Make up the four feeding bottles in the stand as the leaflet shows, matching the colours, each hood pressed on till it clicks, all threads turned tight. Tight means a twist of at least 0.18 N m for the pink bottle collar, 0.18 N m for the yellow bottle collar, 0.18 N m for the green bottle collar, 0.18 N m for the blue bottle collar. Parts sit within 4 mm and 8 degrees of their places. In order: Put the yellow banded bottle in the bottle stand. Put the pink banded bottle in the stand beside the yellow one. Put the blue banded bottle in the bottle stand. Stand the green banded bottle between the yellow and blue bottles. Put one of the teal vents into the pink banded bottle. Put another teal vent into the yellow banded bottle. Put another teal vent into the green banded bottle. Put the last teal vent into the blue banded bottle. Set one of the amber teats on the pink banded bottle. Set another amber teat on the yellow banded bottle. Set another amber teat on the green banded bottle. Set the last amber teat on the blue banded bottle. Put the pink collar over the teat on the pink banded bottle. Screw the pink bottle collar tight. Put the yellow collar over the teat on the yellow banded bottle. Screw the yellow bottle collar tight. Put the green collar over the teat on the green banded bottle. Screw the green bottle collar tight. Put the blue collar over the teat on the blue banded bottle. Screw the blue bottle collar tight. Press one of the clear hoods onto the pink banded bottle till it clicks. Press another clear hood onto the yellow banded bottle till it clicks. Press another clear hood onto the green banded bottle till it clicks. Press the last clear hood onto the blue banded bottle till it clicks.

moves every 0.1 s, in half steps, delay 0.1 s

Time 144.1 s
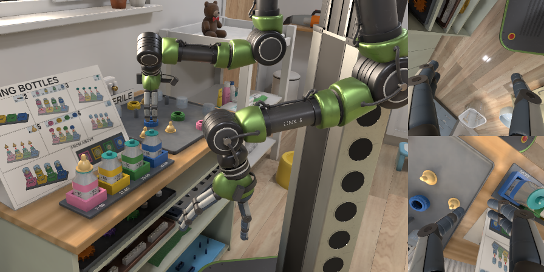C525 R464622554500600499504499400042t500470646i512529647m488529647e551561544 L511639427470595495594530516126t500575645i512426647m488426647e592554440

R549520620502516500500
R547522621502516500500
R544526611502514500500
R537530592502512500500
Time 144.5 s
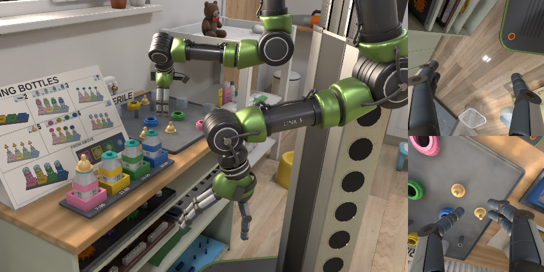C525 R472625575500600499494499400042t500470646i512529647m488529647e555560539 L511639427470595495594530516126t500575645i512426647m488426647e592554440

R525534563
R513534535
R504530514
R501520504
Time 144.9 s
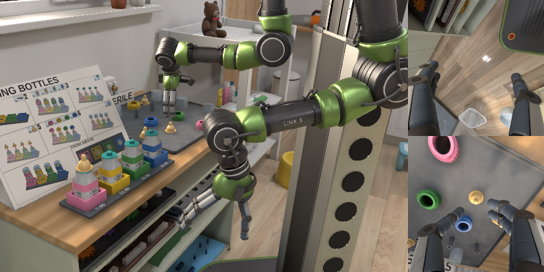C525 R476631583500600499491499400042t500470646i512529647m488529647e554560537 L511639427470595495594530516126t500575645i512426647m488426647e592554440

R500512500
hold
hold
hold
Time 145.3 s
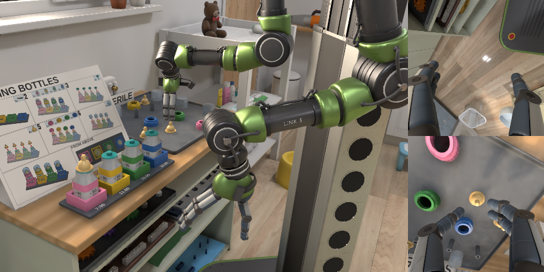C525 R476633583500600500491500400042t500470646i512529647m488529647e553560537 L511639427470595495594530516126t500575645i512426647m488426647e592554440

hold
hold
hold
R500500498
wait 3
R500512498500502502500
R500528498
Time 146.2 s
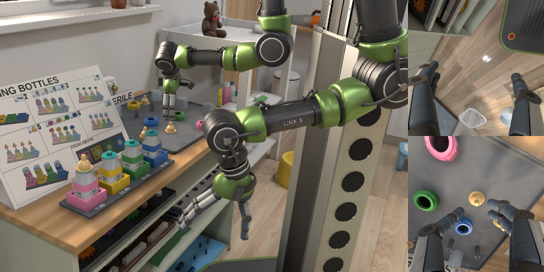C525 R475633583500600500491500400042t500470646i512529647m488529647e553560537 L511639427470595495594530516126t500575645i512426647m488426647e592554440

R500544498
R500550500
R502548500
R502540500
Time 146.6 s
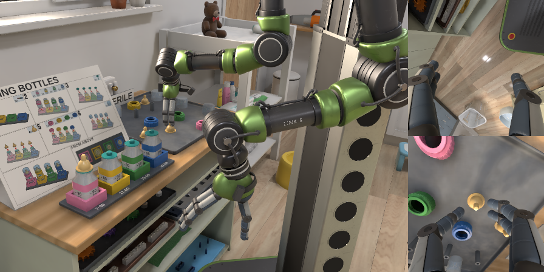C525 R475640583500600500491500400042t500470646i512529647m488529647e552560538 L511639427470595495594530516126t500575645i512426647m488426647e592554440

R500528500
R500518500
hold
hold
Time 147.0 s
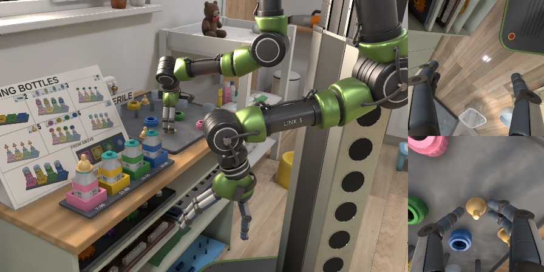C525 R475645583500600500491500400042t500470646i512529647m488529647e550561538 L511639427470595495594530516126t500575645i512426647m488426647e592554440

hold
Rt500505500i500494500m500495500
R500500500t500506500
Ri500494500m500494500
Rt500506500i500493500m500494500
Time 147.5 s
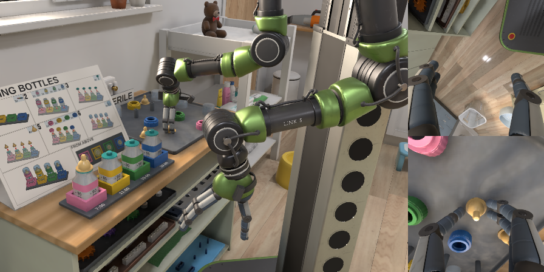C525 R475646583500600500491500400033t500474646i512524647m488525647e550561538 L511639427470595495594530516126t500575645i512426647m488426647e592554440

Rt500506500i500493500m500494500
Rt500506500i500493500m500494500
Rt500501500i500498499m500494500
Rt500503499i500496498m500498499
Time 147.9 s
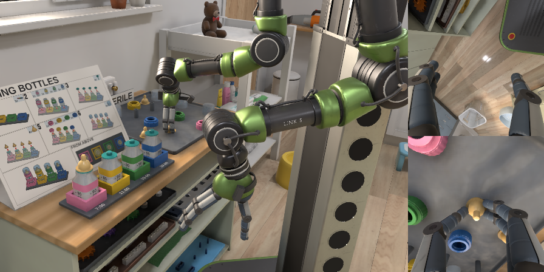C525 R475646583500600500491500400025t500479646i512520648m488520647e550561538 L511639427470595495594530516126t500575645i512426647m488426647e592554440

Rt500507497i500493497m500496498
Rt500511496i500491497m500494497
Rt500509497i500492498m500495498
Rm500494498
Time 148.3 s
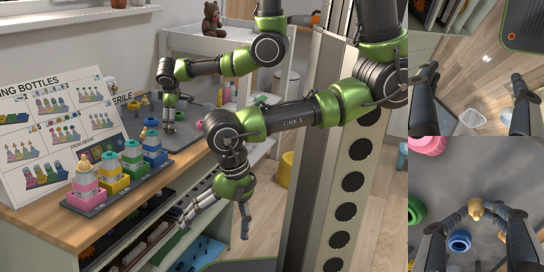C525 R475646583500600500491500400024t500479645i512520647m488520647e550561538 L511639427470595495594530516126t500575645i512426647m488426647e592554440

hold
Rt500507498
hold
hold
R497482492500496500500
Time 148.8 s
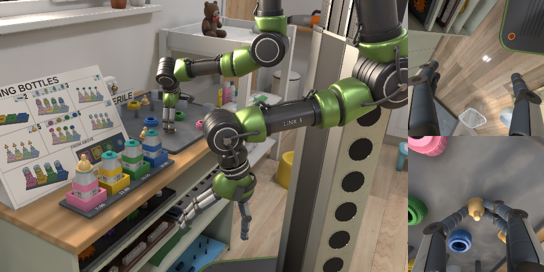C525 R475646583500600500491500400024t500479645i512520647m488520647e550561538 L511639427470595495594530516126t500575645i512426647m488426647e592554440

R491462479500494500500
R473448449500488500500
R457444421500484500500
R444448401500480500500t500508498i500490497m500493498
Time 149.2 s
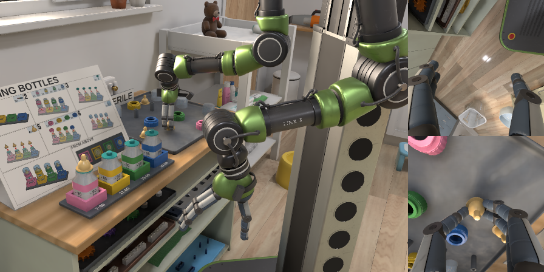C525 R472640577500600500495500400024t500480645i512520648m488520647e552560540 L511639427470595495594530516126t500575645i512426647m488426647e592554440

R439454393500480500500t500509497m500492497
R438458389500480500500t500510497i500489496m500491497
R440458387498480500500
R444456387498480500500
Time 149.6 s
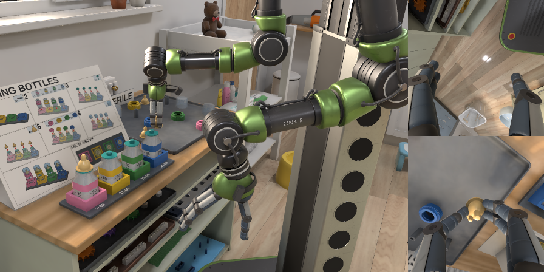C525 R462632559500600501507501400023t500480645i512520648m488520647e548561544 L511639427470595495594530516126t500575645i512426647m488426647e592554440

R448456384498480500500
R451458382498478500500
R455458381498478498500
R461458380498478498500
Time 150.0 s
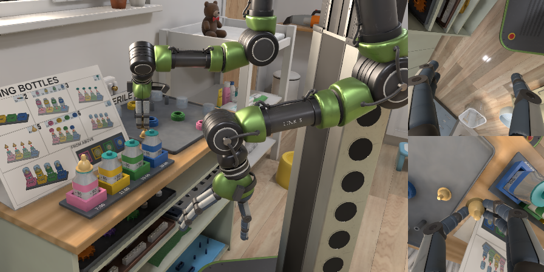C525 R454625542499600501518501402023t500480645i512520648m488520647e541562544 L511639427470595495594530516126t500575645i512426647m488426647e592554440

R465456378498480500500
R471456377498480500500
R475458376498480500500
R479458376498480498500
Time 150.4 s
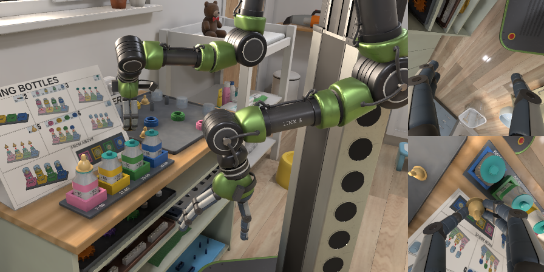C525 R447617518499600501532501405023t500480645i512520648m488520647e529561539 L511639427470595495594530516126t500575645i512426647m488426647e592554440

R481458373498480500500
R485458373498478500500
R487462377498478500500
R489474392500482498500
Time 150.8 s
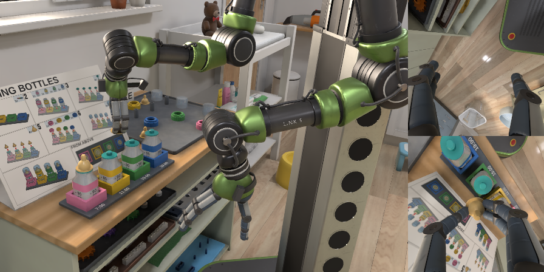C525 R444610496499600501543501410023t500480645i512520648m488520647e520559530 L511639427470595495594530516126t500575645i512426647m488426647e592554440

R490490415500486498500
R495508448
R499522476498496500500
R501522494
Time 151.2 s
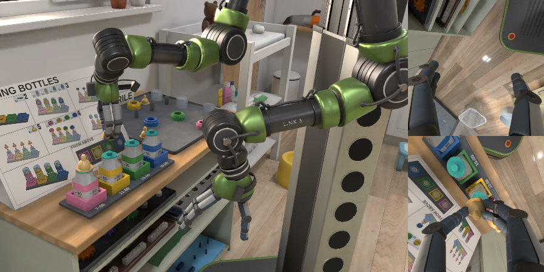C525 R442609482500600501550501414023t500480645i512520648m488520647e515557523 L511640427470595495594530516126t500575645i512426647m488426647e592554440

R502514502
R503506504
hold
hold
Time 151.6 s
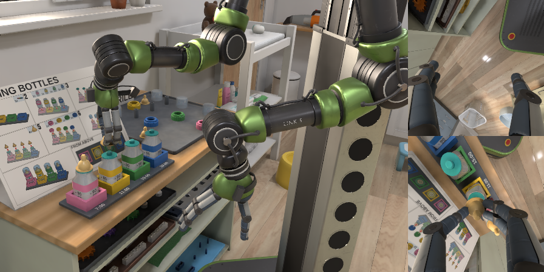C525 R442611481500600500551500414023t500480645i512520648m488520647e515557524 L511639427470595495594530516126t500575645i512426647m488426647e592554440

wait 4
R502498502
hold
R502498502
hold
hold
R504514501
R504528499
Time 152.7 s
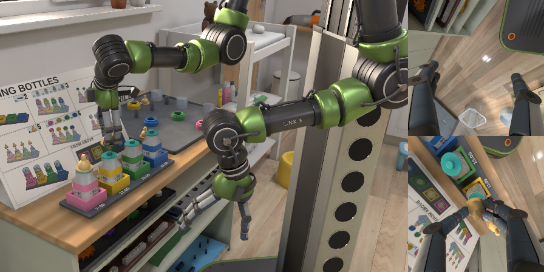C525 R442611481500600500551500414023t500480645i512520648m488520647e515557524 L511639427470595495594530516126t500575645i512426647m488426647e592554440

R504540499
R502538500
R502530502
R502520502
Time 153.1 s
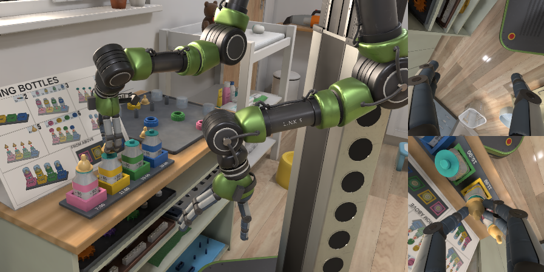C525 R442618481500600500551500414023t500480645i512520648m488520647e515557524 L511639427470595495594530516126t500575645i512426647m488426647e592554440

hold
hold
hold
Rt500507498i500491497m500493497
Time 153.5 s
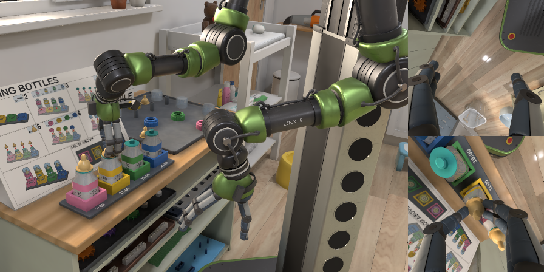C525 R442620481500600500551500414023t500480645i512520647m488520647e515557524 L511639427470595495594530516126t500575645i512426647m488426647e592554440

Rt500502499i500497499m500498499
Rt500499500i500501500m500501500
Rt500498500i500502500m500502500
Rt500497500i500504500m500504500
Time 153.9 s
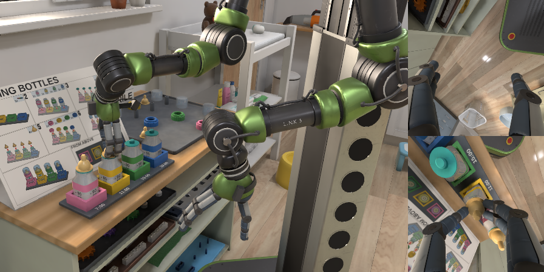C525 R442620481500600500551500414026t500478645i512521648m488520647e515557524 L511639427470595495594530516126t500575645i512426647m488426647e592554440

Rt500496500i500504500m500504500
Rt500498500i500504500
Rt500499500
R502496500t500498500i500502499m500502500
R502484500i500501499
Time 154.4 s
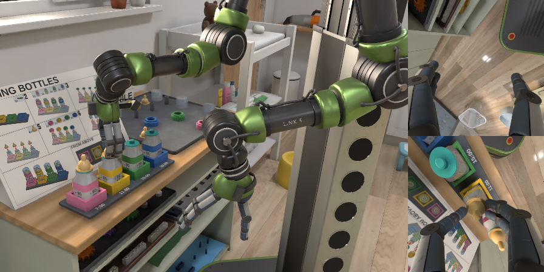C525 R442620481500600500551500414033t500475645i512525648m488524647e515557524 L511639427470595495594530516126t500575645i512426647m488426647e592554440

R502466500i500500499
R502450502
R503444508t500497500i500503500m500503500
R511452535
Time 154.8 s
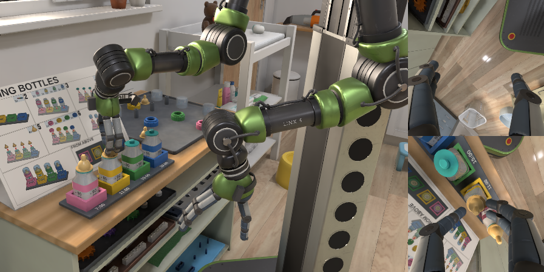C525 R442614481500600500551500414035t500473645i512526647m488526647e516557524 L511639427470595495594530516126t500575645i512426647m488426647e592554440

R519466568
R528488599
R532504615
R535516622
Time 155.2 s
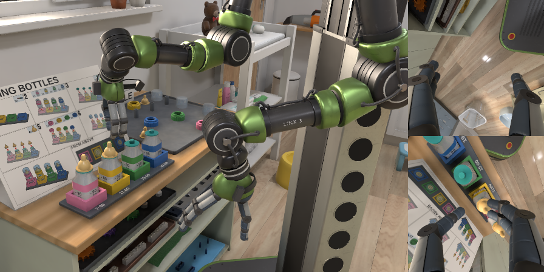C525 R445609493500600500551500414041t500471645i512528647m488528647e523560533 L511639427470595495594530516126t500575645i512426647m488426647e592554440

R535520622
R535522622
R533522623
R531522625
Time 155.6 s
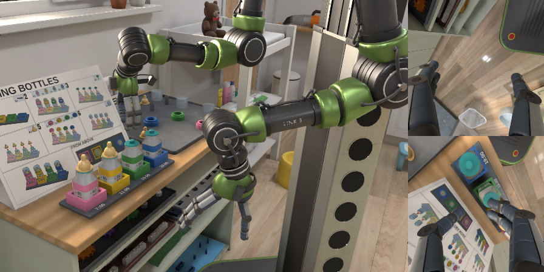C525 R451613514500600500551500414041t500471645i512528647m488528647e536562543 L511639427470595495594530516126t500575645i512426647m488426647e592554440

R529522625
R525522626
R521522624
R509522624
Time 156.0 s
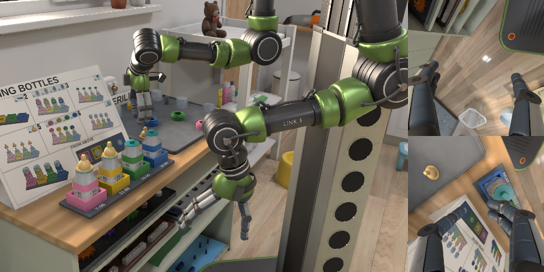C525 R456617536500600499551499414041t500471645i512528647m488528647e548561546 L511639427470595495594530516126t500575645i512426647m488426647e592554440

R499524625502498502500
R491530622
R488538617
R488550592
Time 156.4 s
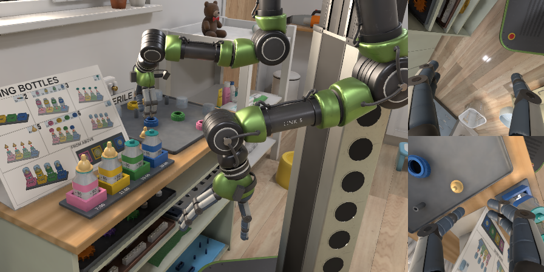C525 R456621557500600499551499414041t500471645i512529647m488528647e550561543 L511639427470595495594530516126t500575645i512426647m488426647e592554440

R491556564
R494552533
R498542514
R501526504
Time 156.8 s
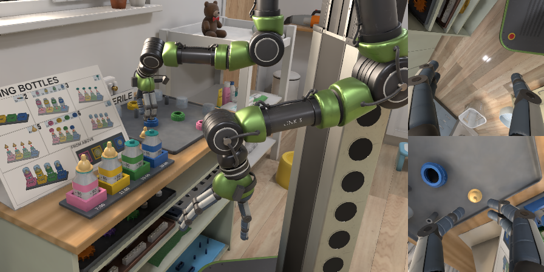C525 R454630568500600500551500414041t500471645i512529647m488528647e547561541 L511639427470595495594530516126t500575645i512426647m488426647e592554440

R502516500500500500500
hold
hold
hold
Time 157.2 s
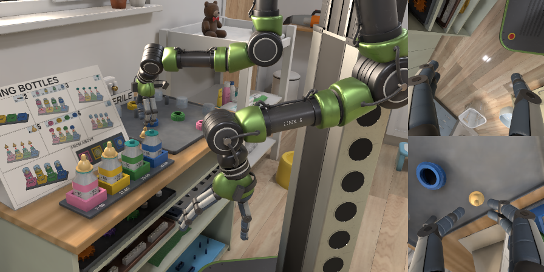C525 R454633568500600500551500414041t500471645i512529647m488528647e547561541 L511639427470595495594530516126t500575645i512426647m488426647e592554440

hold
hold
hold
R500500498
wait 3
R500520500
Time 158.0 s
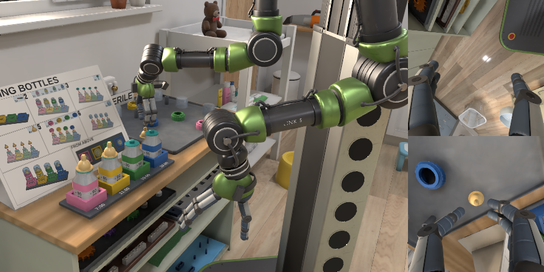C525 R454633568500600500551500414041t500471645i512529647m488528647e547561542 L511639427470595495594530516126t500575645i512426647m488426647e592554440

R500542500
R500558502
R500558502
R500546500
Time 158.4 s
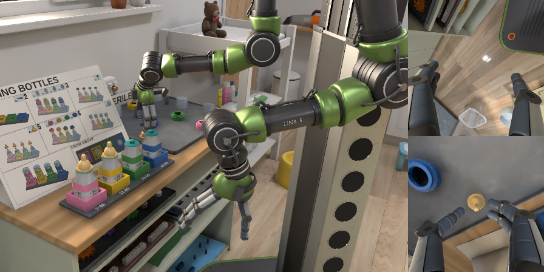C525 R454642568500600500551500414041t500471645i512529647m488528647e545561542 L511639427470595495594530516126t500575645i512426647m488426647e592554440

R502530500
R502514500
hold
hold
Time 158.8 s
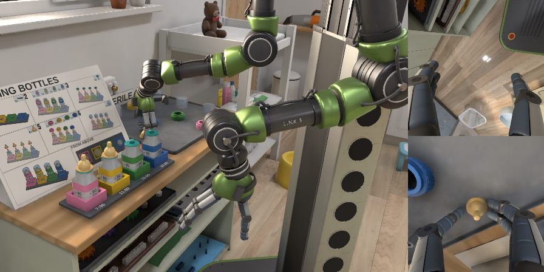C525 R454646568500600500551500414041t500471645i512529647m488528647e544561542 L511639427470595495594530516126t500575645i512426647m488426647e592554440

R500500500t500504500i500496500m500495500
Rt500505500i500495500m500494500
Ri500495500
Rt500505500i500495500m500494500
Rt500505500i500495500m500494500
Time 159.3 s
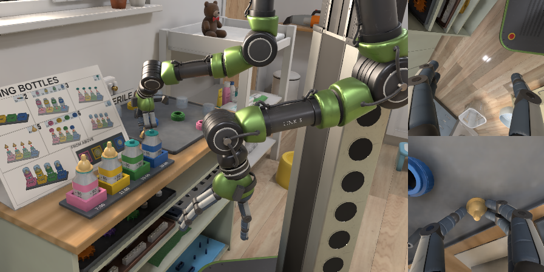C525 R454646568500600500551500414030t500476645i512524647m488523647e543561542 L511639427470595495594530516126t500575645i512426647m488426647e592554440

Rt500505500i500495500m500494500
Rt500505500i500495500m500494500
Rt500501500i500499500m500498499
Rt500504498i500497499m500496498
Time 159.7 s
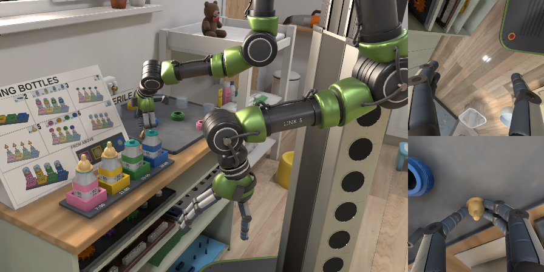C525 R454646568500600500551500414025t500478646i512521647m488519648e543561542 L511639427470595495594530516126t500575645i512426647m488426647e592554440

Rt500508497i500494498m500493497
Rt500510496i500492497m500491497
hold
hold
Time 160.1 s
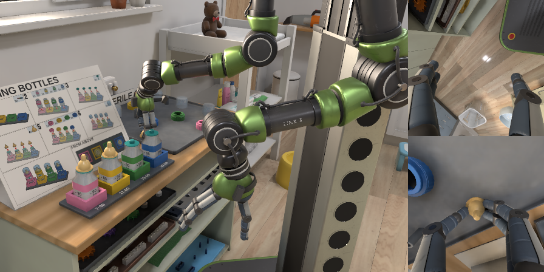C525 R454646568500600500551500414023t500480645i512521647m488519647e543561542 L511639427470595495594530516126t500575645i512426647m488426647e592554440

R501480492
R501460480
R501440449
R501432421
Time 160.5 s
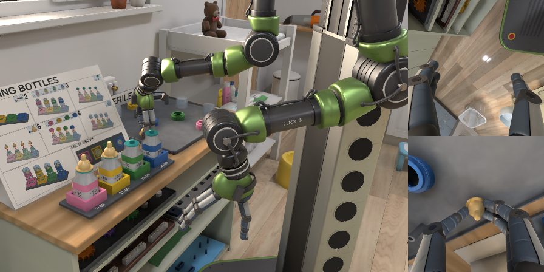C525 R454640565500600500551500414023t500480645i512521647m488520647e546561542 L511639427470595495594530516126t500575645i512426647m488426647e592554440

R502432399
R501434389
R502440385
R500440383
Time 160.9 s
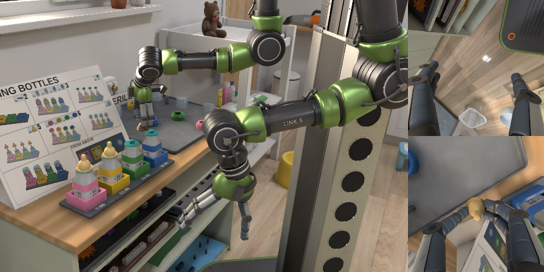C525 R454629547499600501551501414023t500480644i512521647m488520647e547561545 L511639427470595495594530516126t500575645i512426647m488426647e592554440

R500440383
R500440383
R500440383
R502440383
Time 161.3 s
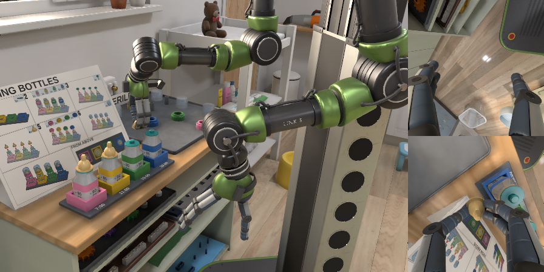C525 R454619527499600501551501414023t500480644i512521647m488520647e542561545 L511639427470595495594530516126t500575645i512426647m488426647e592554440

R500440381
R500444385
R500458397
R501476417
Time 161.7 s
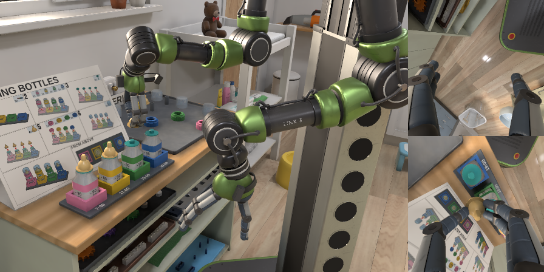C525 R454609507499600501551501414023t500480644i512521647m488520647e533562541 L511639427470595495594530516126t500575645i512426647m488426647e592554440

R501500447
R501516476
R501522494
R502514500
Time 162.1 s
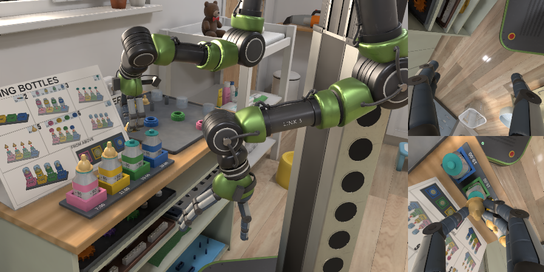C525 R454611500500600500551500414023t500480644i512521647m488520647e530561538 L511639427470595495594530516126t500575645i512426647m488426647e592554440

Rt500507499i500491497m500490497
hold
R500500502
hold
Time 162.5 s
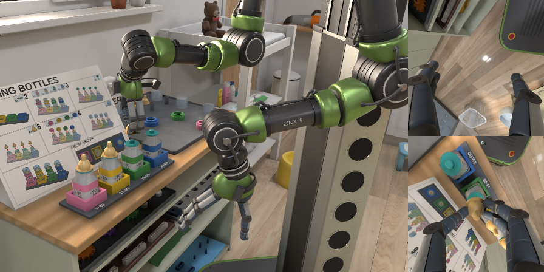C525 R454611500500600500551500414024t500479645i512520647m488519647e530561538 L511639427470595495594530516126t500575645i512426647m488426647e592554440

hold
Rt500509497m500491497
hold
R502506500
R502522500
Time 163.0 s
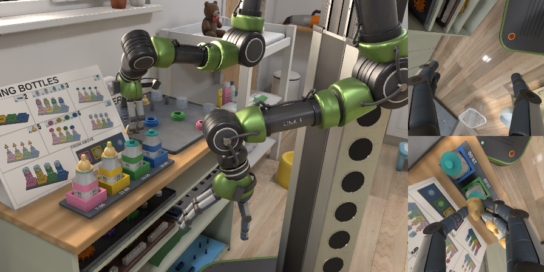C525 R454612500500600500551500414023t500479645i512520647m488519647e530561538 L511639427470595495594530516126t500575645i512426647m488426647e592554440

R502534500
R502540500
R502536500
R502526500
